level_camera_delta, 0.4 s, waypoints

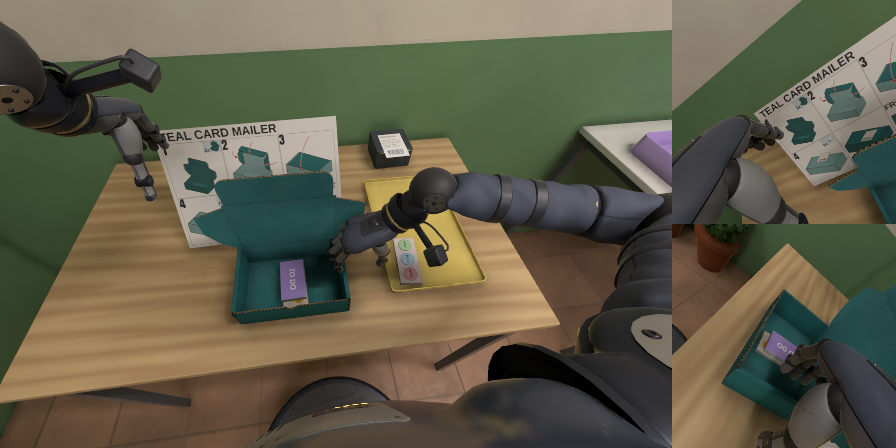R 49 507 271, 0 100 1, -100 0 -10, 71, tips 15 4 124, 21 89 125, 4 90 126, -13 90 122, -28 92 108. L -284 287 325, 0 100 0, 25 0 -97, 96, tips 15 12 123, 21 -106 124, 4 -106 125, -13 -107 122, -28 -104 102. Base. Head -15 54. Camera 1413, 0 81 59, 100 0 0

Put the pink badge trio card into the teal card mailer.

R619548558500507500501t500499500i500500500m500500500r500500500l500500500 L500500500500500500500 B500500500
